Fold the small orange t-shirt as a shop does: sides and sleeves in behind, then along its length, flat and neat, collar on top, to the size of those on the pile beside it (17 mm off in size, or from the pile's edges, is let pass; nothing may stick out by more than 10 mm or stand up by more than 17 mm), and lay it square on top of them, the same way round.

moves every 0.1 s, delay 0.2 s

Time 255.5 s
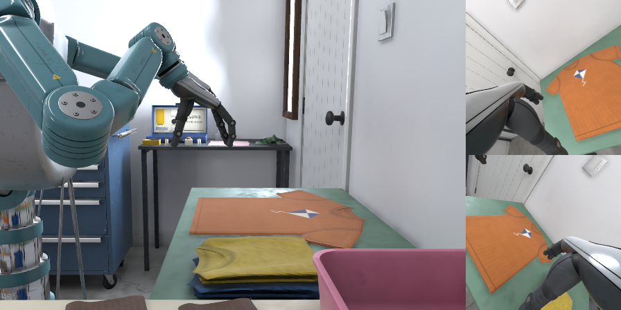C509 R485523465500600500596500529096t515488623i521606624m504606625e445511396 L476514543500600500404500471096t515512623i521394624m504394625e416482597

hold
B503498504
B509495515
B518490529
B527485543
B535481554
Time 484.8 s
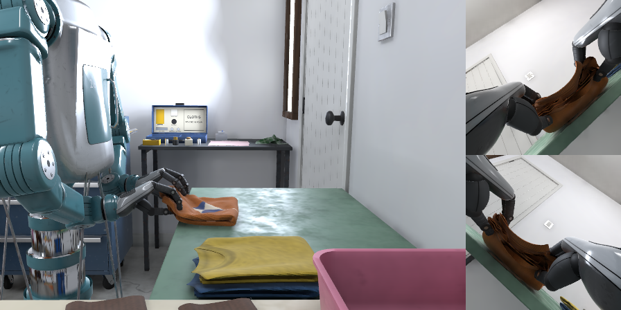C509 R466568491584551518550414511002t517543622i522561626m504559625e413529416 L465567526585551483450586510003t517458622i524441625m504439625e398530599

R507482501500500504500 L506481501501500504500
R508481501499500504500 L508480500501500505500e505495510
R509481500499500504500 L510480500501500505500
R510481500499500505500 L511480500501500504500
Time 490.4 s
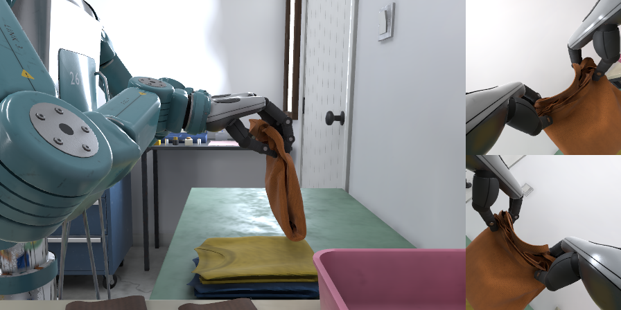C509 R520521415565574517572433518002t517542622i522560626m504559625e462513331 L518519450566574490427567512003t517459623i524442625m504440625e444520525

hold
hold
hold
hold
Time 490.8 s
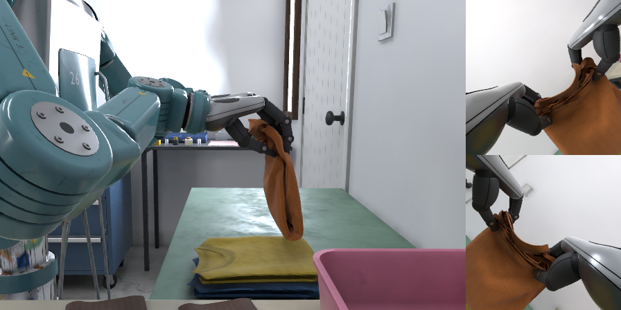C509 R520521416565574517572433518002t517542622i522560626m504559625e462513331 L518519450566574489427567512003t517459623i524442625m504440625e443520526

hold
hold
hold
hold
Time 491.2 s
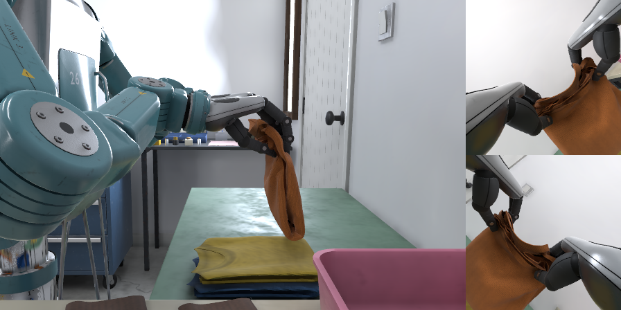C509 R520521416565574517572433518002t517542622i522560626m504559625e462513331 L518519450566574489427567512003t517459623i524442625m504440625e443520525

R501500498 L501500498
R503500496 L502500496
R504500494 L504500494
R505500494500499500500 L505500494500499500500
R506500492 L505500492
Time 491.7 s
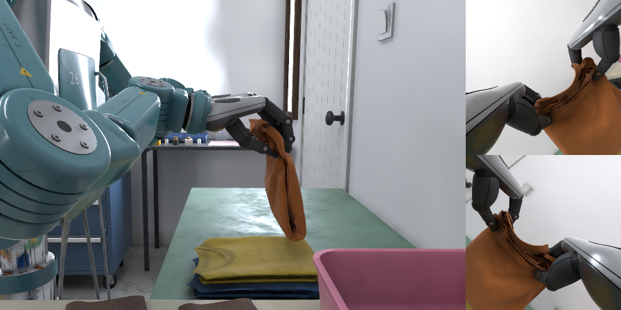C509 R520521415565574517572433518002t517542622i522560626m504559625e462512329 L518519449566574489427567512003t517459623i524442625m504440625e444520524

R508500490500499500500 L506500490500499500500
R509501490500499500500 L507501489500499500500
R509502489500499500500 L508502489500499500500
R509502489500499500500 L508502489500499500500
